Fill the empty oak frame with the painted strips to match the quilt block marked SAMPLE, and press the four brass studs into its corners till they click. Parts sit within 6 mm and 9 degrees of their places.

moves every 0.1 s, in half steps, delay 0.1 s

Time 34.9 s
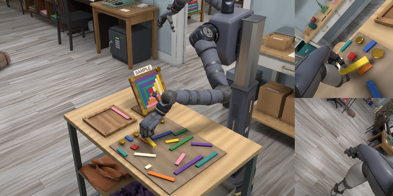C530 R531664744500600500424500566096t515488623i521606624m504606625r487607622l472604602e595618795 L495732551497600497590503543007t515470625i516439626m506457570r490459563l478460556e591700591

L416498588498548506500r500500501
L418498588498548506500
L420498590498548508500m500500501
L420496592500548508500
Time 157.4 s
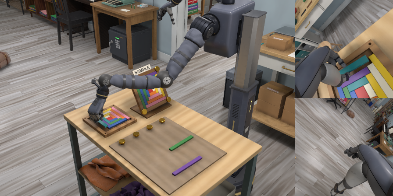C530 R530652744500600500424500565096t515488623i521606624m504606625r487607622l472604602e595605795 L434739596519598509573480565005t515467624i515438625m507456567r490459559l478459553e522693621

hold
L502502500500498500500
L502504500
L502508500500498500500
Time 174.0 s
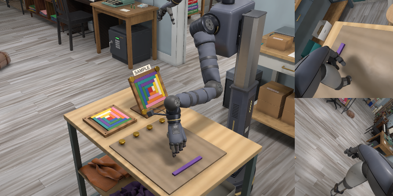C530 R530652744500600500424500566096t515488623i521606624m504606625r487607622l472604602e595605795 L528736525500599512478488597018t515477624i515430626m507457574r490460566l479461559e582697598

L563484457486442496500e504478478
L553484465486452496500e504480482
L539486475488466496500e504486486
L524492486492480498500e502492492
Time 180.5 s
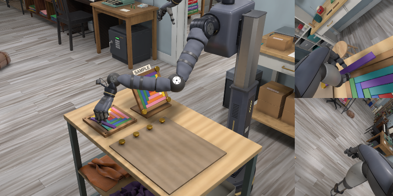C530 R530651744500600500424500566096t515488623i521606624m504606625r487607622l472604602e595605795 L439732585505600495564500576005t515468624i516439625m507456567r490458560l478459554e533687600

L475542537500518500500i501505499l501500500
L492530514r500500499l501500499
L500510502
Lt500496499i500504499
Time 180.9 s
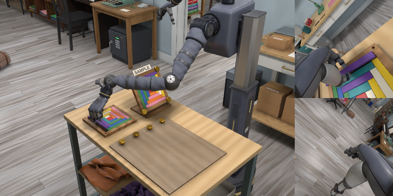C530 R530652744500600500424500565096t515488623i521606624m504606625r487607622l472604602e595605795 L432739595505600494575500566005t516468624i516439625m507456567r490458560l479459554e529688605

L502500502t500497499i500503499
L500500502500502500500t500498499i500502499m500500501r500500501l500501501
L500502496m500500502r500501502l500501502
L500502492500500502500t500497499i500503499m500500503r500501503
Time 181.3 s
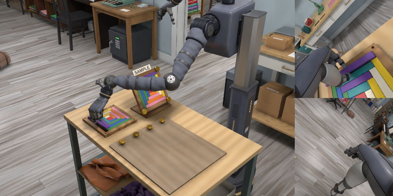C530 R530652744500600500424500565096t515488623i521606624m504606625r487607622l472604602e595605795 L432739595505600494576500566006t516469624i516439625m507457568r490459560l478460554e529688605

L500504494t500495499i500505499m500500501r500500501
L502508498m500500499r500499499l501500499
L502508500i501505499m500499498r500499498
L500508502m500499498l500499498
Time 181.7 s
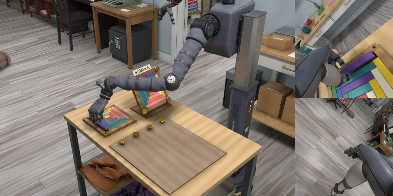C530 R531652744500600500424500566096t515488623i521606624m504606625r487607622l472604602e595605795 L432740594504600494575501566005t516468624i515439625m507457569r490459561l478460555e529689605

L496504504t501495499r500500499l500499499
L496500504r500500499
L496500504
hold
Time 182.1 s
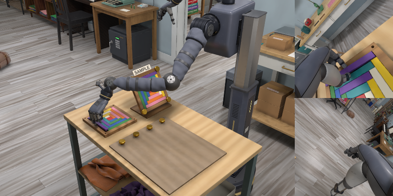C530 R531651744500600500424500566096t515488623i521606624m504606625r487607622l472604602e595605795 L431741594504600494575501566006t516468624i516439625m507456567r490459559l478459554e529689606

Lt500497499i500503499
Li500502499m500501501r500500501l501500501
Lm500501502r500500502
Lt500495499i500504499l500501501
L502500502i501505499m499500500r499500500
Lt501495499m500499499r500500499l500500499
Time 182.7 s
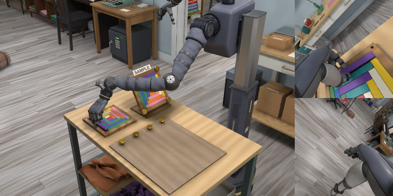C530 R531652744500600500424500565096t515488623i521606624m504606625r487607622l472604602e595605795 L431741595504600494575501566005t515468624i515439625m507457569r490459561l479460555e529689606

L502502500m500499498
Lr500500499
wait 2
L500500500t500498499i500503499
Lt500499500i500500501
Lt500501500i500498500
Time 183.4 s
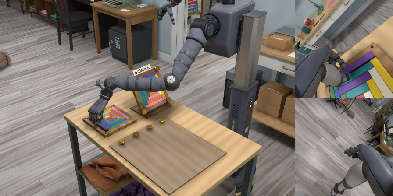C530 R531652744500600500424500566096t515488623i521606624m504606625r487607622l472604602e595605795 L431741595504600494575501566006t516468624i516439625m507456567r490459560l478460554e529689606

Lt500503500i500497500
Lt500504500i500495500
L500498500t500508500i500490500m500500502r500500502l500500501
L506490504t500512500i500483500r500501503l501501503
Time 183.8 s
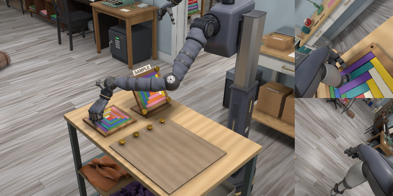C530 R531652744500600500424500566096t515488623i521606624m504606625r487607622l472604602e595605795 L431741595504600494575501566011t515472624i516436625m507456567r490459560l478460554e529689606

L512482510502500498500i499487500m500499503r500502503l501502503
L524486521506498494500i499495500m500501505r500501503l501501503
L533494529508498492500l500500502
L522508522506500494500m500501503r500500502e510502496
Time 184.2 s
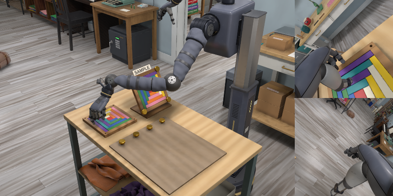C530 R530652744500600500424500565096t515488623i521606624m504606625r487607622l472604602e595605795 L434738597506600496575498566029t515482624i515421625m507456571r490460563l479461557e531689605

L508516508r500500502l500500501
L500516500l500500501
L500510500
L502502500
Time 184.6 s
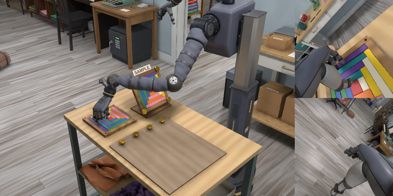C530 R530652744500600500424500566096t515488623i521606624m504606625r487607622l472604602e595605795 L437741600508600499575495566028t515483624i515423625m507457574r490460566l479461559e532690605

L502492502
R500500500 L506468498500506498500
L512448492500516500500
L532452481500534502500
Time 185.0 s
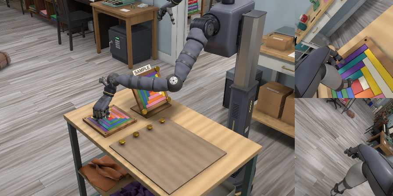C530 R530652744500600500424500565096t515488623i521606624m504606625r487607622l472604602e595605795 L438736600509600498577494563029t515483624i515422625m507457574r490460566l478461559e534689601

L549466473500550502500
L559482469502558502500
L561494471502560502500
L561500471502558502500
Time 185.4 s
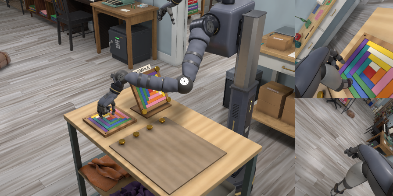C530 R531651744500600500424500565096t515488623i521606624m504606625r487607622l472604602e595605795 L447730595507600496593495536029t515483624i515422625m507457574r490460566l478461559e546687592

L561500473502558500500
L564498477502558502500
L566498481502558502500
L570500483502558500500
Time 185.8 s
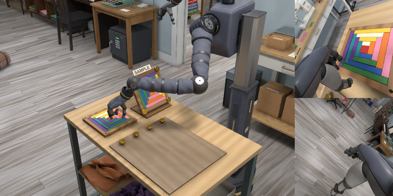C530 R530652744500600500424500566096t515488623i521606624m504606625r487607622l472604602e595605795 L461730589504600495600496492029t515483624i515422625m507457574r490460566l478461559e562682584

L570502487502558500500
L570502493502560500500
L568502499502560500500e534504503
L568500503502558500500e526516511
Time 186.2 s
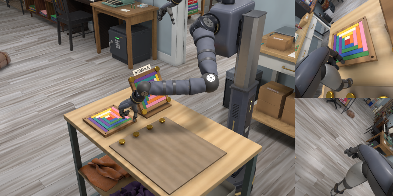C530 R531652744500600500424500566096t515488623i521606624m504606625r487607622l472604602e595605795 L476730586501600495587497450029t515483624i515422625m507457574r490460566l478461559e573678581

L568500509504558500500e522508506
L568502513502560498500e518498500
L568502515502560498500e514508508
L566502519502560498500e512508508
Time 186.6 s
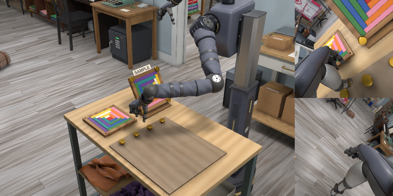C530 R531652744500600500424500565096t515488623i521606624m504606625r487607622l472604602e595605795 L493730588498600496552498415029t515483624i515423625m507457574r490460566l478461559e580680583

L565502525502558498500
L565502529502558496500
L563502529502560496500
L561508529502560496500
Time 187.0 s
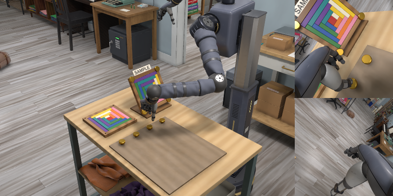C530 R531652744500600500424500566096t515488623i521606624m504606625r487607622l472604602e595605795 L507730593498600499511499401029t515483624i515422625m507457574r490460566l478461559e583678582

L557518529500556498500
L540532523500548498500
L524542513500536498500
L508528506502520498500
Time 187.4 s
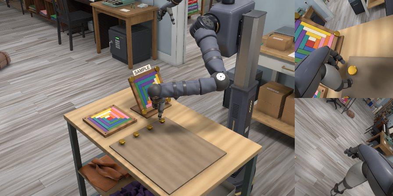C530 R531652744500600500424500565096t515488623i521606624m504606625r487607622l472604602e595605795 L517734598499600499475499403029t515483624i515422625m507457574r490460566l478461559e584677581

L502510500
hold
hold
L502510502t499496500i500504500
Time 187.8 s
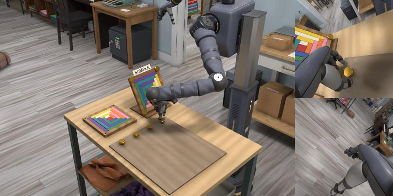C530 R531652744500600500424500565096t515488623i521606624m504606625r487607622l472604602e595605795 L518738599500600500466500406029t515483624i515422625m507457574r490460566l478461559e582678582

L500520502i500505500
L498520500t500496500i500505500
L498512498t500496500i500505500
L500504500i500505500
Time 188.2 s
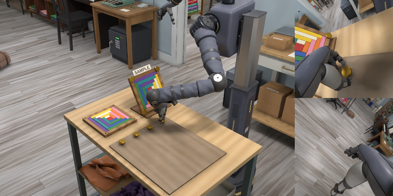C530 R530652744500600500424500565096t515488623i521606624m504606625r487607622l472604602e595605795 L518741599500600500467500406022t515479624i515428625m507457574r490460566l478461559e582679582

Lt500497500
Lt500499500
Lt501494499i501507499m500500499r500499499l501500499
Lt501489498i502512497m500500497r500500497l501500497
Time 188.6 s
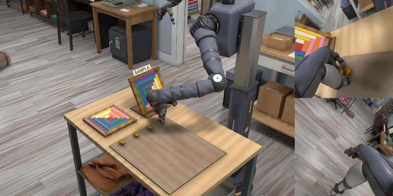C530 R531652744500600500424500566096t515488623i521606624m504606625r487607622l472604602e595605795 L518742599500600500467500406018t515477624i515432626m507457574r490460566l478461559e582679582

L500498500t501486497i502514496
L500486500m500500497r500500497l501500497
L498472500t501485497m500500497r500500497
L488456496m500500497r500500497l500500498
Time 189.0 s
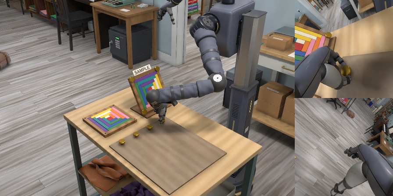C530 R531652744500600500424500566096t515488623i521606624m504606625r487607622l472604602e595605795 L518740599500600500467500406015t515475624i516434625m507456570r490460562l479461556e582678582

L470446493t501487497m500500497r500500497l500500498
L430458485498502500500t501489498i501510498m500500497l500499498
L396478478t501492498i501508498m500500497r500499497l500499498
L380492479500502500500t501494499i501506499
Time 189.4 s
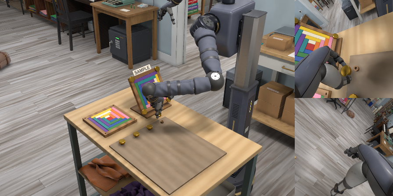C530 R531651744500600500424500565096t515488623i521606624m504606625r487607622l472604602e595605795 L510731597500600500466500406015t515475624i515434625m507456566r490460559l479461553e575676580

L378498487500502500500t500496499i500505499m500499499r500498499l500499499
L380500502500502500500t500497499i500504499m500499501r499498501l500499501
L382498520i500503499m500500503r499499502l500500502
L395498538498502502500t500498500m500500504r500500503l500501503e391472536
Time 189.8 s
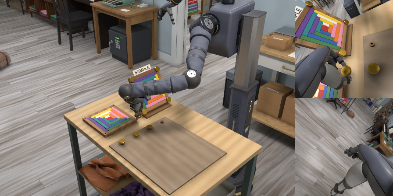C530 R530652744500600500424500566096t515488623i521606624m504606625r487607622l472604602e595605795 L480730595501600501465501406017t515476624i515433625m507456565r490458558l478459553e540671584

L405498554t501494499i501506499r500501502
L417498572t501489498i501510498m499500500l501500500
L428498590500502502500t502485497i502513497m500500497r500499498l501499498
L442498605t501488497i501511497m500500497r500499497
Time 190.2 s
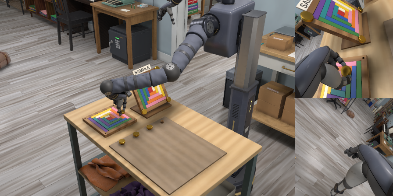C530 R530652744500600500424500566096t515488623i521606624m504606625r487607622l472604602e595605795 L460730608501600500464500407015t515475624i515434625m506456568r490459561l479460555e522669595

L454498615t500490498i501510498m500500497l500499498
L464506619502502502500t500493499i501507499m500499498r500499498l500499498
L472514617t500495499i501505499l500500499
L482530586500502500500t501496499i501505499m500500501r500500501l500500501
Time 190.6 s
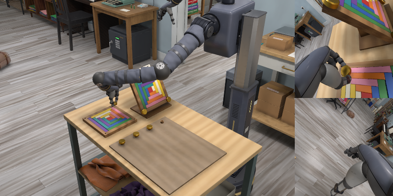C530 R531652744500600500424500565096t515488623i521606624m504606625r487607622l472604602e595605795 L451731633500600500462500407016t515475624i515433626m507455564r490457557l478459552e514674608

L489546546t501497499i501504499m500501503r500501502l501501502
L496538518i500503499m500501504r500501503l501501503
L500516504t500497500m500501504r500501503
Li500504499l500501502
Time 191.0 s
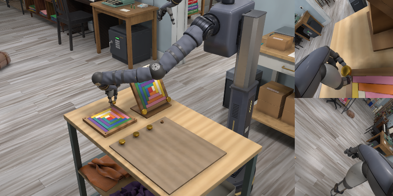C530 R530652744500600500424500565096t515488623i521606624m504606625r487607622l472604602e595605795 L449738642501600500462500408016t515476624i515433626m507456567r490458559l479460554e511677614

Lt500492498i501508498l500500501
Lm500499498r500499498l500499498
Lt500493499i501507499
L500500498t500491498i501509498m500500497r500500497
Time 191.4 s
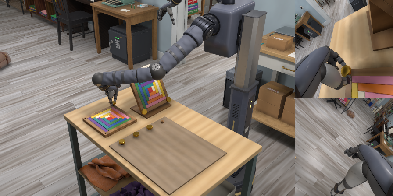C530 R531652744500600500424500565096t515488623i521606624m504606625r487607622l472604602e595605795 L449739642500600500462500408015t515475624i515433625m507457568r490458561l479460555e511677614

L500504496t501488498i502512497m500500497r500500498l500499498
L500508494t501491498i501509498r499499498
L500510498t501493499i501507499m500499498
L498508500t501495499i501505499m500499500
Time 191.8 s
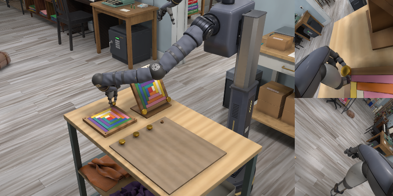C530 R531652744500600500424500566096t515488623i521606624m504606625r487607622l472604602e595605795 L449740641500600500462500408015t515475624i515433625m507456564r490458558l478458552e511677615

L500506500t501496499i501505499m500500502r500501501l501501501
L500504500t500497500i500504499m500501503r500501502l501501502
Lt500498500m500501504r500501503l501501503
Li500503499r500501503
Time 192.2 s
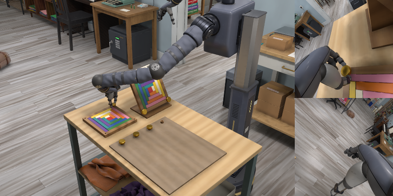C530 R531652744500600500424500566096t515488623i521606624m504606625r487607622l472604602e595605795 L448741641500600500462500408016t515475624i515432626m507456566r490458559l479459553e511677616

Lm499500503r500501503l500501502
Lt500499500m499500503l500501502
Li501502500m500500501l500500501
Lt500499500i500501500m501500499r500500499l500499499
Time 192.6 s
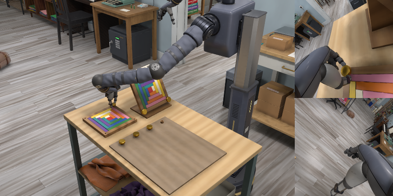C530 R531652744500600500424500566096t515488623i521606624m504606625r487607622l472604602e595605795 L448741641500600500462500408016t515475625i515432625m506457570r490459562l478461556e511677615

Lt500501500i500499500
Lt500503500i500498500m500500499
Lt500505500i500497500
Lt500507500i500495500
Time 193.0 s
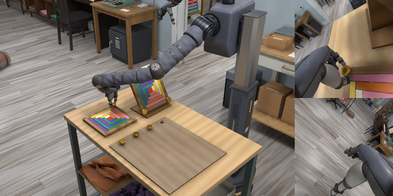C530 R531652744500600500424500565096t515488623i521606624m504606625r487607622l472604602e595605795 L448741641500600500462500408018t515476624i515430626m507457569r490459561l478460555e511677615

L500496500t500510500i500493500m500500503r500500502l501500502
L500480500t500509500m500500504l500500502
L502470504t500503500m500500504r500501503
L508474518t500499500r500500502l500500502
